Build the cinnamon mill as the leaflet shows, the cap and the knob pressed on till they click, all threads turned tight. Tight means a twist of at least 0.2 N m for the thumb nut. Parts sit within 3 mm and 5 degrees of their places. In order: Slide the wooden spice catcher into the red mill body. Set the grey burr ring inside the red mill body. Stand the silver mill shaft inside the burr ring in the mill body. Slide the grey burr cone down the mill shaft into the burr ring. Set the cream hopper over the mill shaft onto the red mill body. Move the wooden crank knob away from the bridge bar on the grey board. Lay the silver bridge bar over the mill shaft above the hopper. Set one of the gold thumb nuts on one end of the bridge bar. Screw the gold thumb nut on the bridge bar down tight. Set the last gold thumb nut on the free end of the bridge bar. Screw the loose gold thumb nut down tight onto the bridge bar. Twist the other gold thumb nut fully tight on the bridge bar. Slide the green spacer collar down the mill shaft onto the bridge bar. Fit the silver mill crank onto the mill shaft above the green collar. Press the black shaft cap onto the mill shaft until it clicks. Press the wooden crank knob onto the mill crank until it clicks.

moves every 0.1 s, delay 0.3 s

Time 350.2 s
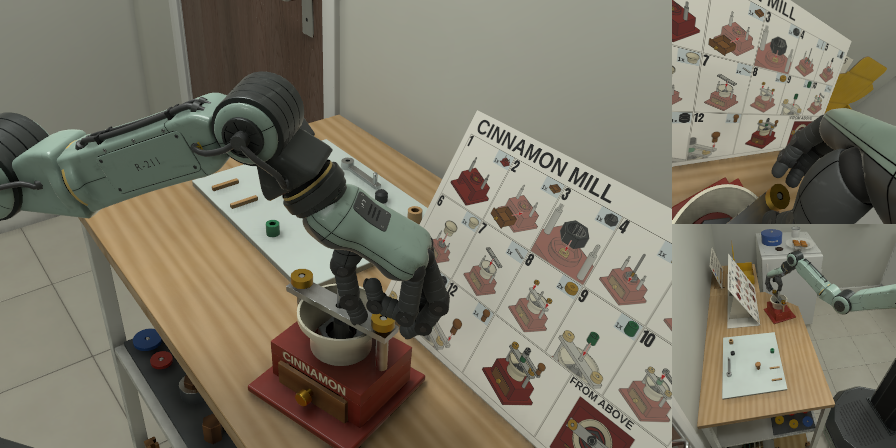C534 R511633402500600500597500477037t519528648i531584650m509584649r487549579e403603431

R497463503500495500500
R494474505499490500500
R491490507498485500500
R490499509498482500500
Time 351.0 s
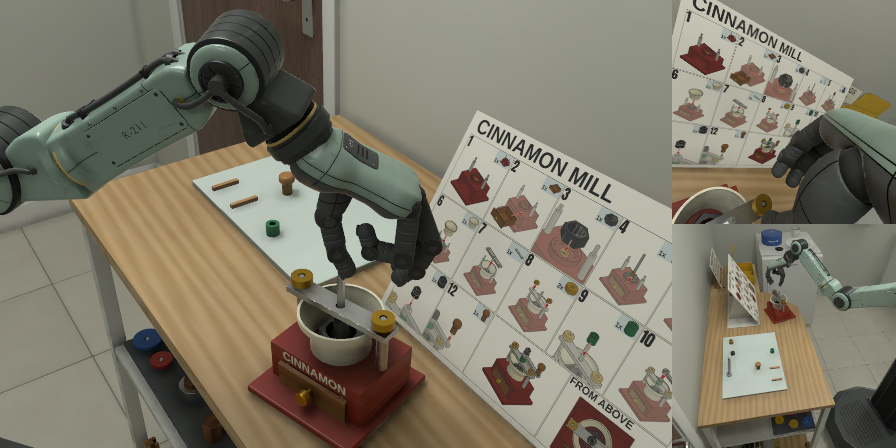C534 R508618405501600497600499499036t520528648i531584650m509584649r487549580e405600428

R489500508498483500500
R490500509498483499500
R490500509499483499500
R490500508499483500500
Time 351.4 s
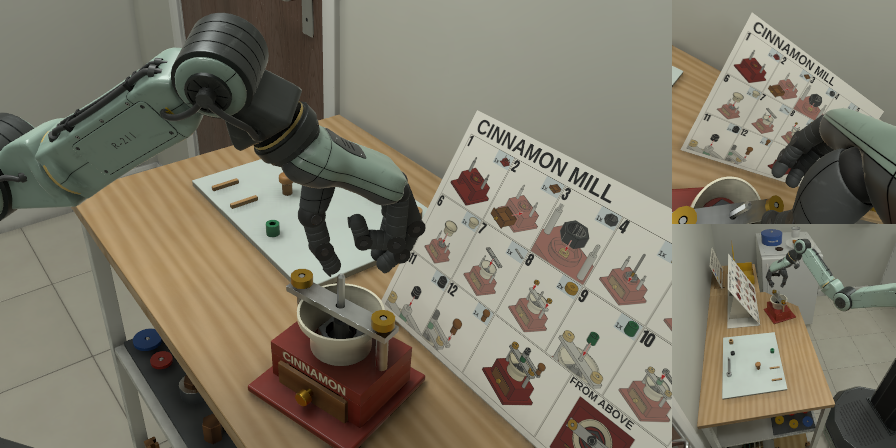C534 R503618409503600495596498527036t520528648i531584650m509584649r487549580e403601427

R490500508499482500500
R490500508499482499500
R490500508499483499500
R490500509500483499500
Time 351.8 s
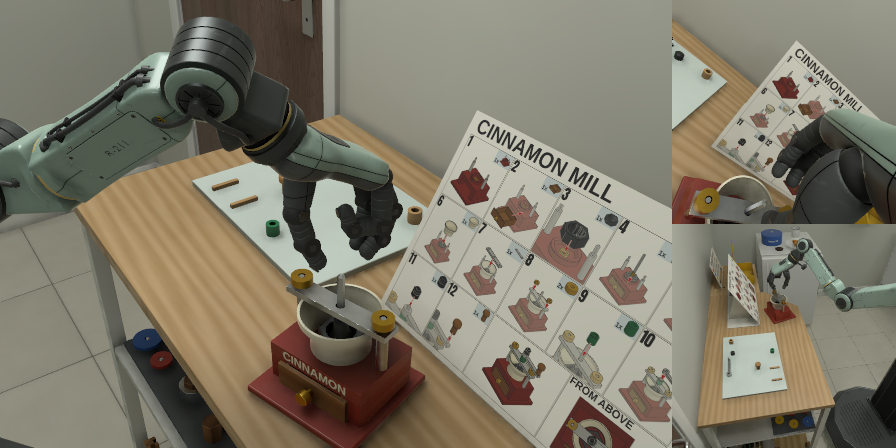C534 R499618412506600493588498548036t520528648i531584650m509584649r487549580e402602425

R490500509500482499500
R490500508499482499500
R490500508499483499500
R490501508500483499500
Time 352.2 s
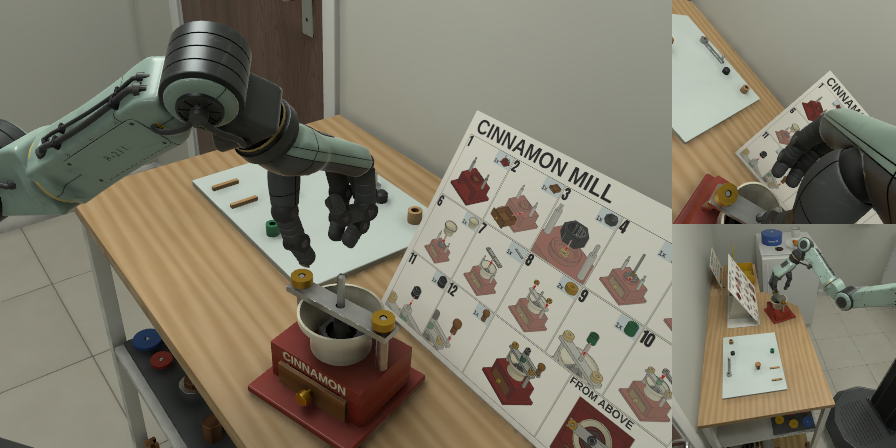C534 R494618416510599494568498573036t520528648i531584650m509584649r487549580e402601424

R491504507500484500500
R494513504501489504500
R498522502502494508500
R501525501503497510500
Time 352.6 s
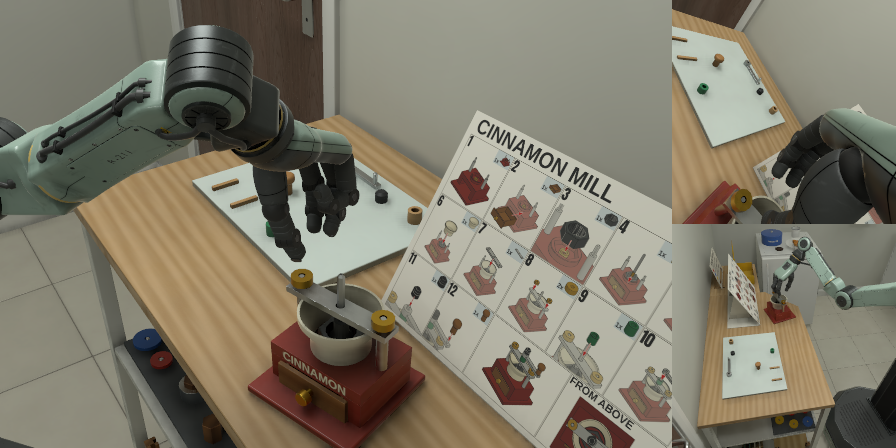C534 R490618420514599495546498589036t520528648i531584650m509584649r487549580e402600424

R501524501502499509500
R501518500
R500513500500501501500
R499507500
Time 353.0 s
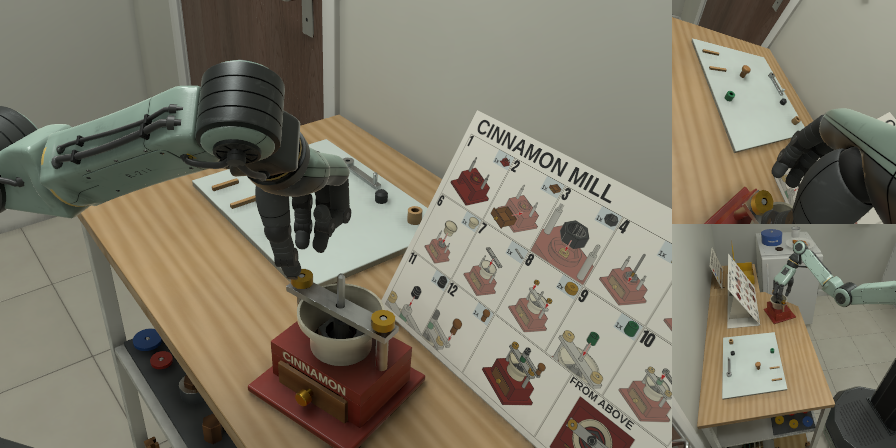C534 R488626421504600499535499594036t520528648i531584650m509584649r487549580e405596423

hold
hold
R500500500i500497500m499499501
R500500500500499500500t500504501i500493500m499496501
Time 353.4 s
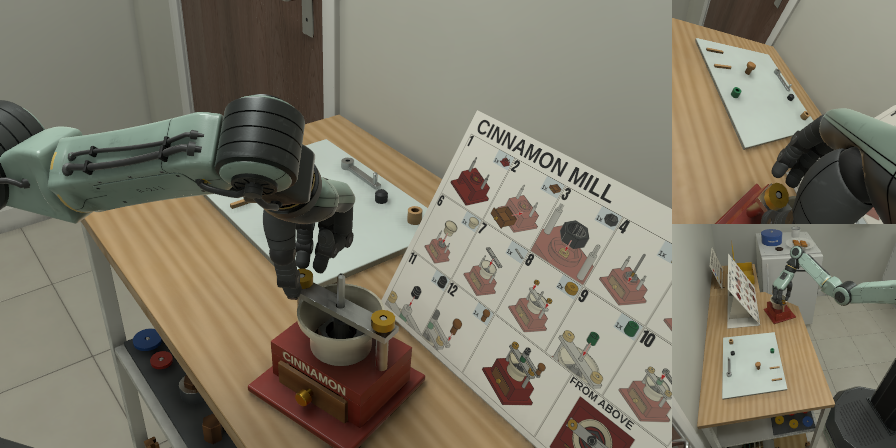C534 R488633421500600500536500593036t520528648i531584650m509584649r487549580e405596423

Rm500495500
Rt500504500i499493499m500494499
Rt500506500i499493500m500494500
Ri500494500m500495500
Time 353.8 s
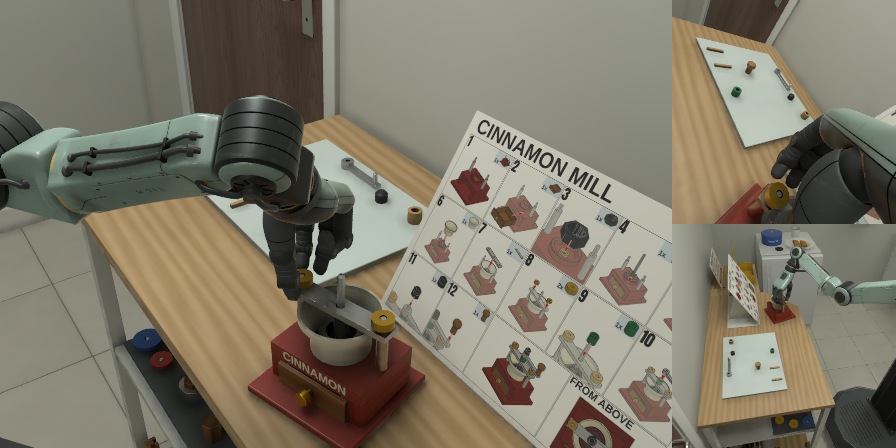C534 R488633421500600500535500594033t520529649i531580650m508583650r487549580e405595423

R500500500t500501500i500500499m500495500
R500500500500501500500t500500499i500501499m500495500
R500500500500508500500m500495500
R500500500500515500500t500510498i499494499m500498499
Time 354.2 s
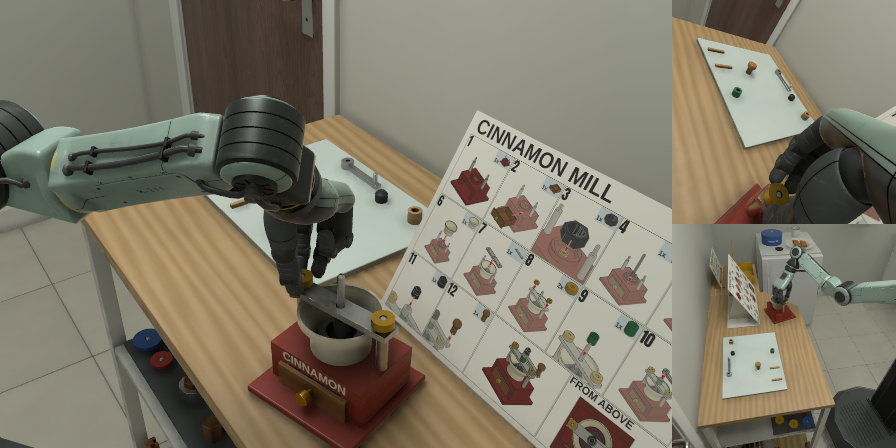C534 R488633421500600500535500594022t520534649i531575651m508576650r487549580e406595423

R499500500500518500500t502523494i498488497m499493496r500500497
R499500500500518500500t503530490i498485495m499489493r500500496
R500500500500517499500
R500500500500518499500t506525492i498487496m500489495r500500497
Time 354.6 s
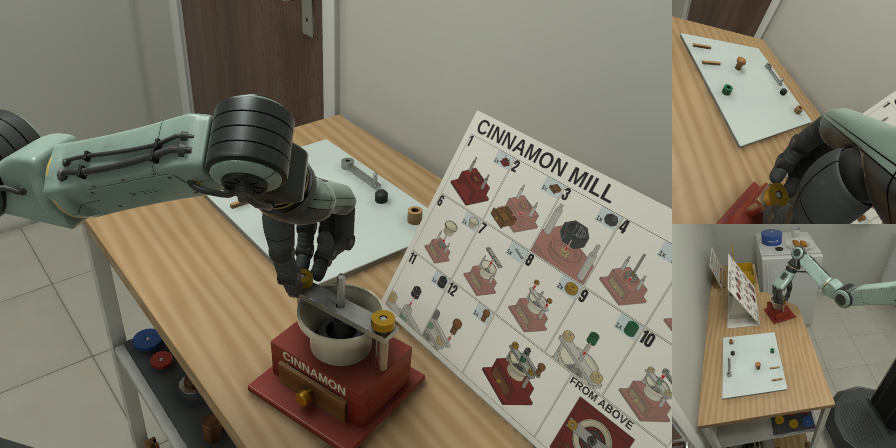C534 R488633421500600500543500590021t519533649i531575650m508572651r487549580e403599424

R500499501500518500500r500500497
R501499501500518500500r500500497
R501500501500518500500t510526491i496487495m499488494r500501497
R501500500500518500500t512530489i496486494m499486493r500501497
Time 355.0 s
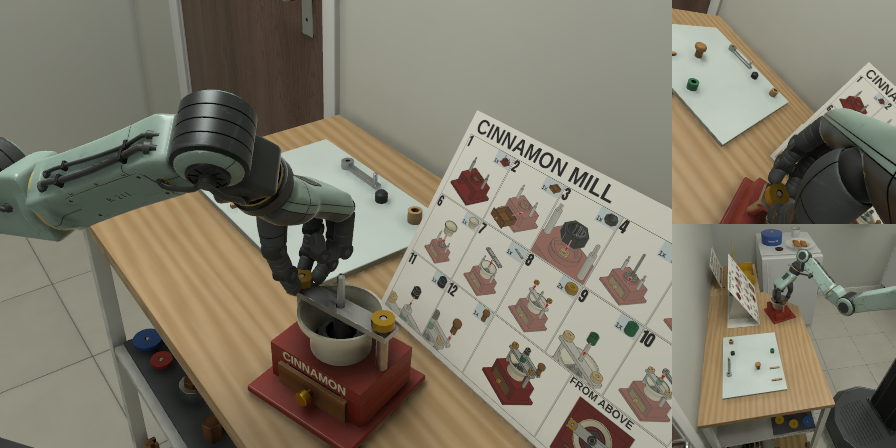C534 R488633421500600500569499573015t516538648i532573650m508571649r487549575e397608426

R501499500499518500500t513533487i496484494m499485493r500501497
R501499500499517500500t514535486m499484493r500501497
R500499500500511500500t515535486i496483493m499485493
Rt515534486i496482493m500487494r500501498
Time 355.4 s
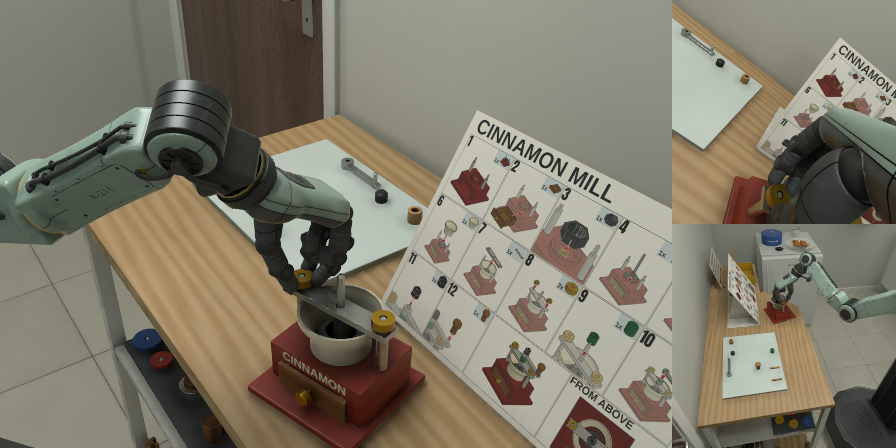C534 R488633421500600501586500551015t513538648i532571650m508571649r487550571e393614430

Rt516534486i496480492m500490495r500501499
hold
R500499501500500500500
hold
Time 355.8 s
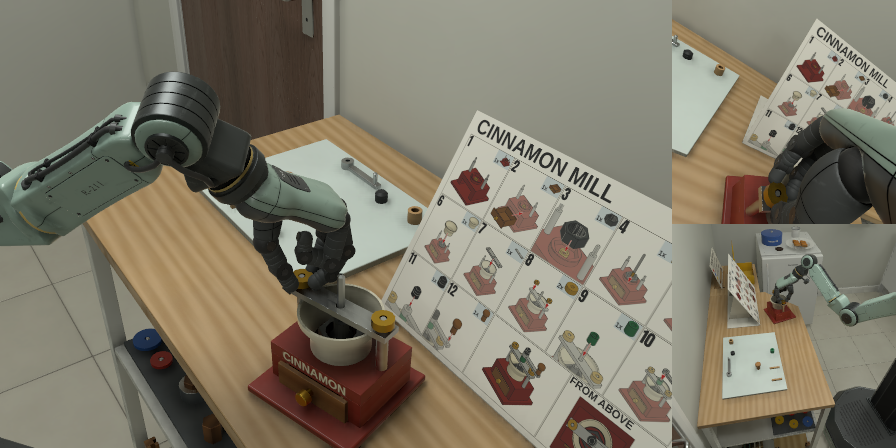C534 R488633420500600501593499536012t514539647i532573650m507568648r486551568e391617432

Rt516533486i494479491
hold
R500500501500500500500
Rt517534486m500492496
hold
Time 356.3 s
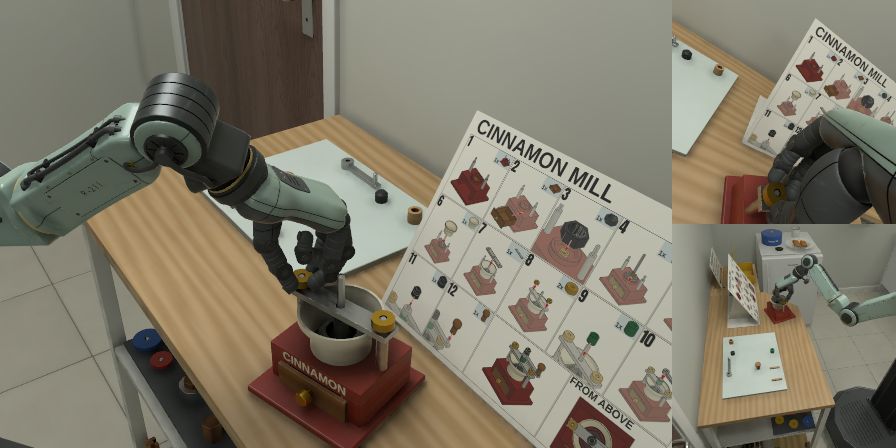C534 R488633420501600501593499536012t515539647i532573650m507567647r486551567e391617432

hold
Rt516532487
Rt508516495i498489496m500496498
Rt499500500i500499500m500501500
